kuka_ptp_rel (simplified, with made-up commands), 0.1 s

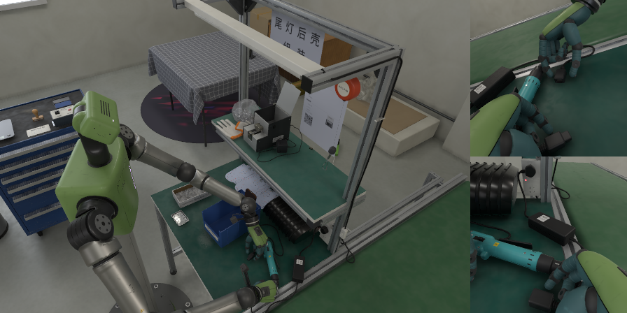R joints 34 38 -51 73 76 -32 15, 604 -184 14, -6 54 -84, 99 10 0, 22, tips 16 21 124, 16 72 125, 6 44 75, -10 40 67, -21 39 60. L joints 43 11 -53 59 69 -53 -21, 574 -37 15, -24 -21 -95, -63 78 -1, 19, tips 15 -23 124, 15 -71 126, 6 -43 74, -10 -40 66, -21 -39 59. Camera 440 -889 1329, 5 76 -65, 100 -7 0

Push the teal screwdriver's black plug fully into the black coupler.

R: GRIP(18.8)
R: SET_thumb({thumb_x 0.5, thumb_y 3.1, thumb_z 0.9})
R: SET_index({index_x -0.9, index_y -1.2, index_z 1.0})
L: GRIP(16.8)
L: SET_thumb({thumb_x -0.1, thumb_y -1.9, thumb_z 1.0})
L: SET_index({index_x -0.8, index_y 4.3, index_z 0.0})
